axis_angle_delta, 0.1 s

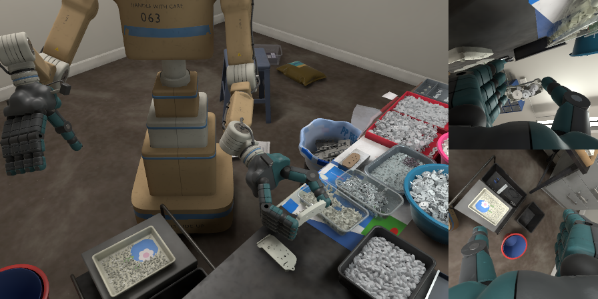R 644 -252 873, 43 22 -87, 89 -26 37, 156, tips 0 -96 181, 43 93 184, 14 93 184, -14 93 184, -43 93 184. L 811 384 819, 78 58 -24, -51 81 30, 79, tips 0 55 180, 43 -51 184, 14 -51 184, -14 -51 184, -43 -51 184. Camera 1357 188 1457, -78 1 -63, 1 100 0

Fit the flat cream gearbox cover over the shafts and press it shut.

right position: 0.0 0.0 0.0; rotation: -0.96 -0.15 0.22 0.1; thumb: 0.0 0.0 0.0; index: 0.0 0.0 0.0; middle: 0.0 0.0 0.0; ring: 0.0 0.0 0.0; little: 0.0 0.0 0.0
left position: 0.0 0.0 -0.1; rotation: 0.60 -0.80 -0.01 1.9; gripper: 6.4; thumb: 0.0 -1.3 -0.1; index: 0.0 0.5 0.0; middle: 0.0 0.5 0.0; ring: 0.0 0.5 -0.1; little: 0.0 0.5 -0.1
